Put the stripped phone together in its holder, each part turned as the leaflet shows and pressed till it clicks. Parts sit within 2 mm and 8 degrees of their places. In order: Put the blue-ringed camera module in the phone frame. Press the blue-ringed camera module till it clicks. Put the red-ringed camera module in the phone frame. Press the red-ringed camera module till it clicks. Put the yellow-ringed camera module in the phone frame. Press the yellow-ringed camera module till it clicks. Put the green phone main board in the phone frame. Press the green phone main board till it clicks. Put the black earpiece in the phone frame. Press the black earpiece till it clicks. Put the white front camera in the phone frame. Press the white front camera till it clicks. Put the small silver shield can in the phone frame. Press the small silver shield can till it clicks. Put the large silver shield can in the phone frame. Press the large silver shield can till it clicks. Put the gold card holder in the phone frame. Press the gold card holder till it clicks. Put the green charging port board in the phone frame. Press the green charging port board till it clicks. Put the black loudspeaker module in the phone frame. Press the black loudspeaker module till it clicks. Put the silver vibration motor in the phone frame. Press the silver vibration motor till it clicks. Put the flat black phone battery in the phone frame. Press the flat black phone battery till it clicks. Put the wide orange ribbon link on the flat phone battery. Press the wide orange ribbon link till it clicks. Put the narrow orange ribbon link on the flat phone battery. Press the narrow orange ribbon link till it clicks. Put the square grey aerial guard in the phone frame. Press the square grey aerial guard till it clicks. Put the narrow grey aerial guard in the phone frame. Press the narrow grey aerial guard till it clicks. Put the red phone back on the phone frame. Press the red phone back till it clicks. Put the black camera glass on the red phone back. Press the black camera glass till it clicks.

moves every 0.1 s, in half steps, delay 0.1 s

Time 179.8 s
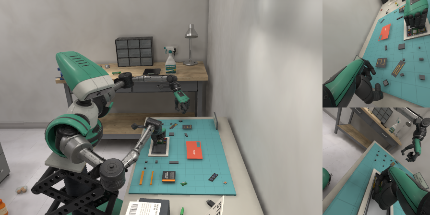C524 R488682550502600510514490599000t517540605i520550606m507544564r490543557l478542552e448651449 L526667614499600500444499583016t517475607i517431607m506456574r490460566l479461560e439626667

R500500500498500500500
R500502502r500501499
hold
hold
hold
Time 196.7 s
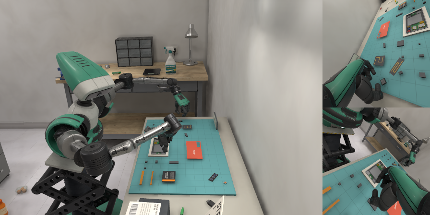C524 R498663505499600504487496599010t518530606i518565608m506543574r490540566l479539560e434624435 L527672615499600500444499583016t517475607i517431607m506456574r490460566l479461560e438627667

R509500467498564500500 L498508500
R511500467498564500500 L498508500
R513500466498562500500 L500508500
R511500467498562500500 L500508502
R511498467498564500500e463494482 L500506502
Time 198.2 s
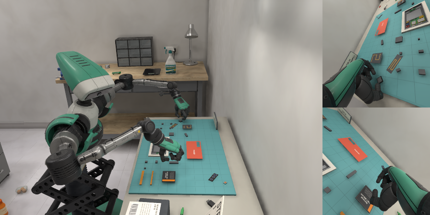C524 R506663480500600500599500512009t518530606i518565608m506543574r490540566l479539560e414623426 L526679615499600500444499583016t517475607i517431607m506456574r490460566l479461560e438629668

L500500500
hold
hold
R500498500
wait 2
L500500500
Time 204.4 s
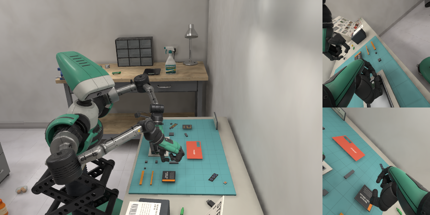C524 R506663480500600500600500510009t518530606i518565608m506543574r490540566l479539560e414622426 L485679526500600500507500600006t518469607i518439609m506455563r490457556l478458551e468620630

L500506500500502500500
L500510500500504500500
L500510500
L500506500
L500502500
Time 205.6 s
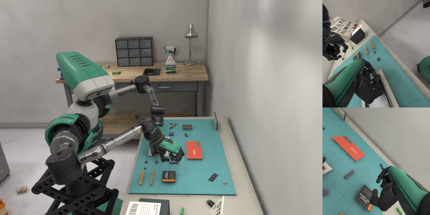C524 R506663480500600500600500510009t518530606i518565608m506543574r490540566l479539560e414622426 L485681526500600500509500600007t518469607i518439608m506455563r490457556l478458551e469622630

hold
Lt500498498i501504498
Lt501500500i500500501
Lt500501500i500499500
Lt500502500i500498500
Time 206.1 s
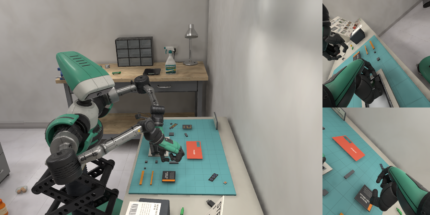C524 R506663480500600500600500510009t518530606i518565608m506543574r490540566l479539560e414622426 L485680526500600500509500600007t518469607i518439609m506455563r490457556l478458551e469622630

L500500500t500503500i500497500
Lt500502500i499497500
Li499497500
hold
L500498500
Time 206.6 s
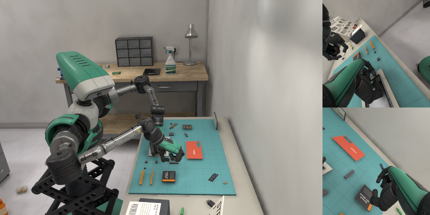C524 R506663480500600500600500510009t518530606i518565608m506543574r490540566l479539560e414622426 L485681526500600500509500600012t518472607i517435608m506455563r490457556l478458551e469622630

L500496500t500499500i500499500m500501503r500502502l500501502
L500494500m500501507r500501504l500501503
Lm500502507r500503504l501502506
Li500501500m500500506r500501506l500501504
Lm500500505r500500504l500500503
Lt500500499m500499504r500500504l501501504
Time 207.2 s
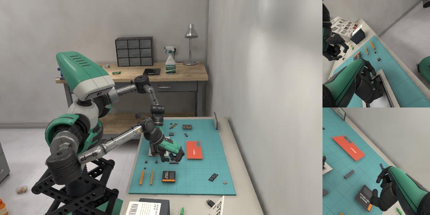C524 R506663480500600500600500510009t518530606i518565608m506543574r490540566l479539560e414622426 L485680525500600500509500600010t518471607i517435608m506457571r490460562l478460556e469622630

Lt500495500i501505500r500500503l501501503
L500500500496500501500t500495500
L500500500492500502500t500496500i501506500
L500500500492500502500i501506500
L498502499492500500500t500499500i501506500
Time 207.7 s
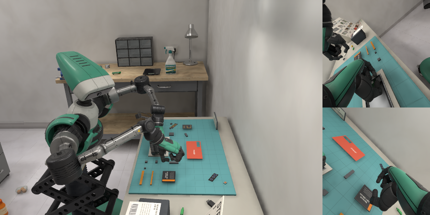C524 R506663480500600500600500510009t518530606i518565608m506543574r490540566l479539560e414622426 L485680525499600496509504600002t518466607i519441608m506456574r490460566l479461560e468623631

L498502499492500500500t500498500i500506500
L500500500492500500500t500497499i500505499
L502500500492500502500t500497499
L500500500492500502500t500496500
L500500500494500499500
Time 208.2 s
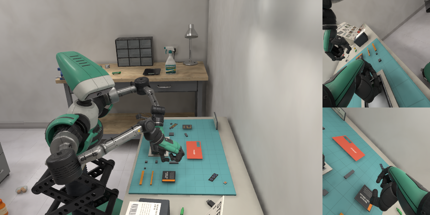C524 R506663480500600500600500510009t518530606i518565608m506543574r490540566l479539560e414622426 L485680525498599489509511599000t518463606i519449608m506456574r490460566l479461560e468627634

L500502500494500499500t500496500
L500502498492500502500t500495500
L500500498494500501500t500498499i500503499m500500499r500500499l500500499
L500500500t500499498m500500497r500500498l500500498
L498504500t501499498i501504498r500500497l501500497
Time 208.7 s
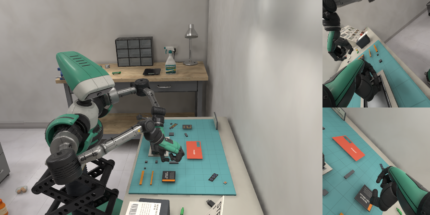C524 R506663480500600500600500510009t518530606i518565608m506543574r490540566l479539560e414622426 L485681524498599484509516598000t517460607i519448608m506456574r490460565l479461559e467629636

L498506500m500500497r500500497
L499510502t500498499m500500497l500499498
L499514502t501495498i501504497m500500497r500499498
L499518502t501494498i501506497m500500497r500500497l500499498
L499520502m500500497r500500497l501499498
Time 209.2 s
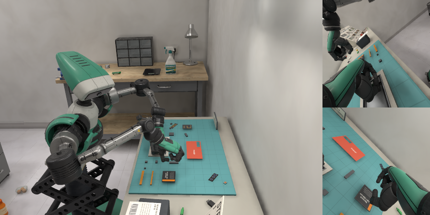C524 R506663480500600500600500510009t518530606i518565608m506543574r490540566l479539560e414622426 L485681525498599483508517598000t517459604i520449607m506456569r490459561l479460556e467629636

L498524500m500500497r500500497l501499498
L499526502m500500497l500499498
L497530503m500500497r500499498l500500498
L497536503m500499498l500500498
L502502500500500500500l500499498
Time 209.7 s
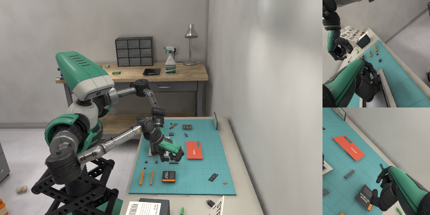C524 R506663480500600500600500510009t518530606i518565608m506543574r490540566l479539560e414622426 L485682525499598482508518598000t517459604i520449606m506456564r490459557l479459552e467630636

L501500498m500499499r499499499
R502500500 L501502498500500500500
L498504500r499499499
hold
hold
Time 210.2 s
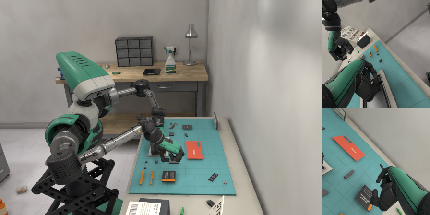C524 R506663480500600500600500510009t518530606i518565608m506543574r490540566l479539560e414622426 L486681524498598482508518598000t517459605i520449607m506455563r490457556l478458551e467630636

L498492499502502501500
L498480499
L500482500
hold
hold
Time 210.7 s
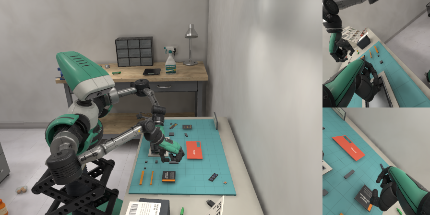C524 R506663480500600500600500510009t518530606i518565608m506543574r490540566l479539560e414622426 L485679524498599483509517598000t517459606i520449608m506455563r489457556l478458551e467629636

hold
R512506497500506500500 L501480504500500498500t501497498i500503497m500500501r500500501l500500501
R525510492500514500500 L507458511t499507503i499491501m500501505r500500502l501501504e494478508
R540512488500522500500 L521448530503498493500t498521503i497476501m500501506r500502505l501502506
R553514488500530500500 L537450551504498489500t497522502i497478501m500502508r500502508
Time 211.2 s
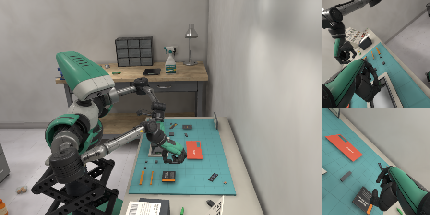C524 R511664478500600500600500500009t518530606i518565608m506543574r490540566l479539560e418621427 L488671527501599484509516598005t516467608i519439609m506456567r490458559l479459554e466625638

R562516485500534500500 L550466570503498487500t499517501i497482500m500501507
R566514484500536498500 L559484583505498485500t500509500r500500505l500500502
R566512482500536498500e555484534 L562496586507498484500t501504500r500500502e471502544
R566510482498538499500e557484540 L562498586506498482500l500500502e470502540
R568510482498538499500e558490544 L561498584506500482500e473508535
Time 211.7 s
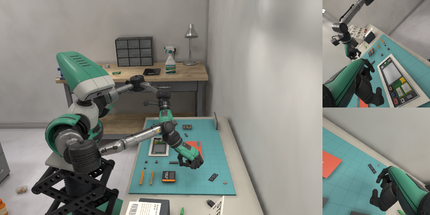C524 R529668473500600500594500467009t518530606i518565608m506543574r490540566l479539560e433618436 L504667549515598488509511599031t516485608i516421609m506457574r490460566l478460558e458626650

R568512482500536498500e559494548 L561498584504500483500l500501501e473506533
R568514482500536500500 L562502586505498485500
R568512482500538498500 L562500586506498482500
R566512482500538498500 L560500587506498482500l501500500
R566514482500536498500 L559500585506498482500
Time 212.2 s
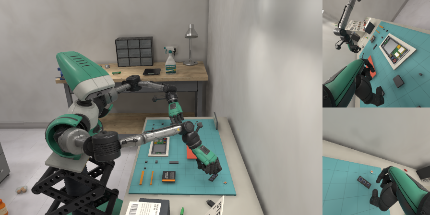C524 R547672468500600500577500437009t518530606i518565608m506543574r490540566l479539560e449619451 L521667573531595492509505599031t516485608i516421609m506457574r490460566l478461559e451629658

R560516486498532499500 L555500577505498485500e485502514
R553518488498530499500 L549500569505498486500e490496509
R539518491500522498500 L540498554504498489500
R525518492500514498500 L528500541502498491500
R513512495500508498500 L516500525
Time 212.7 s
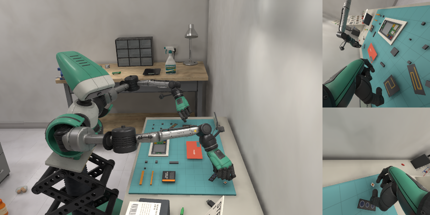C524 R560677465500600500561500420009t518530606i518565608m506543574r490540566l479539560e460625468 L533667590542591496508501600031t516485608i516421609m506457574r490460566l479461559e449630660

R506506499 L509498512501500498500
R502504500 L503498505501500498500
hold
hold
R498500500 L500500500
hold
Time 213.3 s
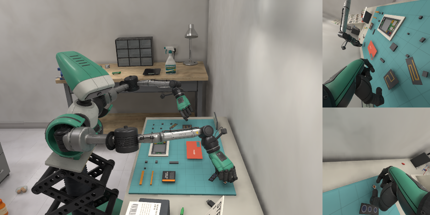C524 R561678465501600500560499420009t518530606i518565608m506543574r490540566l479539560e461626470 L535667592544590497508500600031t516485608i516421609m506457574r490460566l479461559e448630661

hold
hold
R501508494500504502500
R501518487500506502500
R500520492
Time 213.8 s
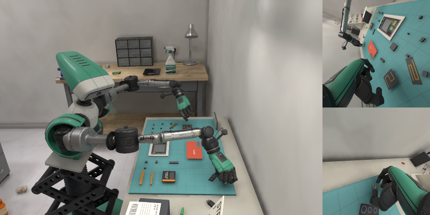C524 R561680463500600500558500418009t518530606i518565608m506543574r490540566l479539560e461627471 L535667592544590497508500600031t516485608i516421609m506457574r490460566l479461559e448630661

R501514498
R500508500
R498504500
hold
hold
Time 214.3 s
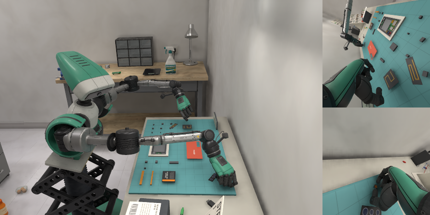C524 R561683463500600500557500418009t518530606i518565608m506543574r490540566l479539560e461628471 L535667592544590497508500600031t516485608i516421609m506457574r490460566l479461559e448630661

hold
Rt500504500i500495500
hold
R500498500i500495500
Rt500502500i501495500
Rt500502500i501495500
Rt500502500i501495500
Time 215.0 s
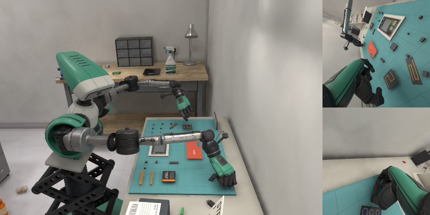C524 R561682463500600500557500418001t518534606i518558608m506543574r490540566l479539560e461628471 L535667592543590497508500600031t516485608i516421609m506457574r490460566l479461559e448630661

Rt500499500i500499500
Rt500500499i500498498
Rt500502498i500496497m500500497r500500498l500500498
Rr500500497
Rt501504498i501496498m500500497r500500497l501500497
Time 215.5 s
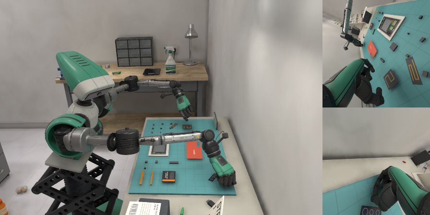C524 R561682463500600500557500418001t517534606i519556608m507544572r490540565l479539559e461628471 L535667592543590497508500600031t516485608i516421609m506457574r490460566l479461559e448630661

Rt501505498i501495498m500500497r500500497
Ri501494498m500500497r500500497l501501498
Rt500506497i501493497m500500497r500500497l500500498
hold
R500496500t500507497m500500497r500501497l500500498
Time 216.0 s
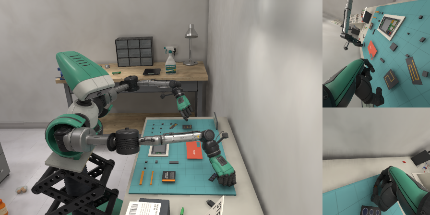C524 R561682463500600500557500418001t518534606i519556608m507544568r490540560l479539555e461628471 L535667592544590497508500600031t516485608i516421609m506457574r490460566l479461559e448630661

R500490500
R495478505500502500500t501507497m500500497r500501498l501501498
R490464511
R474460522500508500500m500501498r499501499l500501498e490468484
R454464540500514500500e484458475
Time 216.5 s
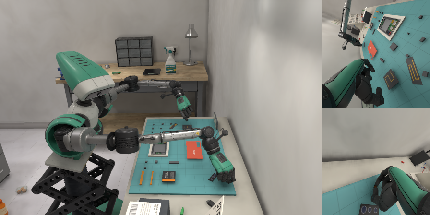C524 R559677465500600500556500417001t517534607i518556609m507544564r490541557l479540552e460624469 L535667592543590497508500600031t516485608i516421609m506457574r490460566l479461559e448630661

R437476554500518500500
R428486562500522502500r500501499l500501499
R425496565500524502500
R427500567500522502500
R425500567500522502500e499484502
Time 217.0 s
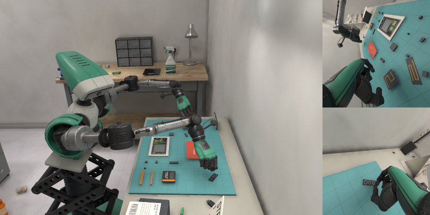C524 R542672481501600500540500408001t518534607i519556609m507545563r490542556l478542551e456617463 L535667592543590497508500600031t516485608i516421609m506457574r490460566l479461559e448630661

R425500567500524502500e500482510
R425500567500524502500
R425498567500522502500
R423500567500522502500e504474524
R426502569500524502500e499452541 Le500500500
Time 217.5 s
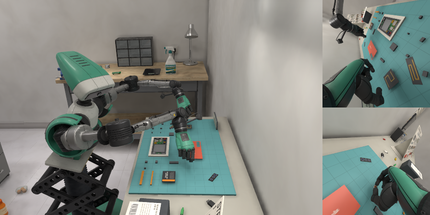C524 R522672499501600500520500402001t518534607i519556609m507545563r490542556l478542551e456612466 L535667592543590497508500600031t516485608i516421609m506457574r490460566l479461559e448630661

R425500567499524502500e497448546
R425500567500524502500e497454550
R429504564500522502500e499466548
R436510558500520502500e497468548
R448516547500516502500e500480543
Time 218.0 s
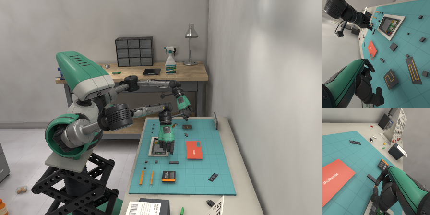C524 R503673517501600500499500400001t518534607i519556609m507545563r490542556l478542551e455600479 L535667592543590497508500600031t516485608i516421609m506457574r490460566l479461559e448630661

R465520533500512502500e503494528
R480524519e508508517
R492518508e504504507
R497510503e503504503
hold
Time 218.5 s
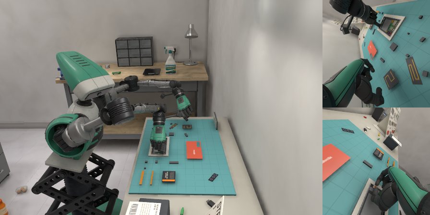C524 R496678523500600500492500400001t518534607i519556609m507545563r490542556l478542551e456600483 L535667592544590497508500600031t516485608i516421609m506457574r490460566l479461559e448630661

R500500500500502500500
R500500500
hold
hold
R500500502
R502502501502498500500
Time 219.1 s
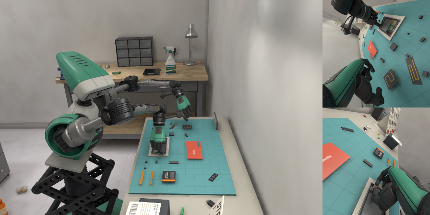C524 R496679523500600500491500400001t518534607i519556609m507545563r490542556l478542551e456601483 L535667592544590497508500600031t516485608i516421609m506457574r490460566l479461559e448630661

R505506503502496500500
R502508501
R500506502
R500502500
hold
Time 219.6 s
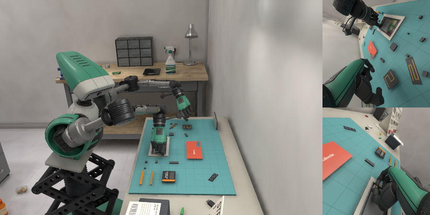C524 R497680524501600501493501400001t518534607i519556608m507545563r490542556l478542551e457601483 L535667592544590497508500600031t516485608i516421609m506457574r490460566l479461559e448630661

R500500500
hold
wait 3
Rt500505497i501495497r500501500
Rt500502499i500498499r500501500
Rt500499500i500501500r500499500
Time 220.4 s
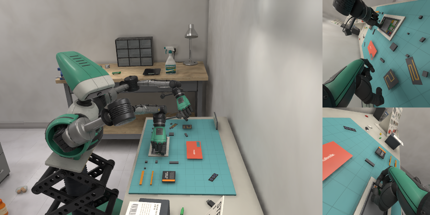C524 R497680524501600501493501400001t517534607i519556608m507545563r490543556l478542551e457601483 L535667592544590497508500600031t516485608i516421609m506457574r490460566l479461559e448630661

Rt500498500r500499500
Rt500498500i500503500
Rt500497500i499503500
Rt500499500i499503500
Rt500501500
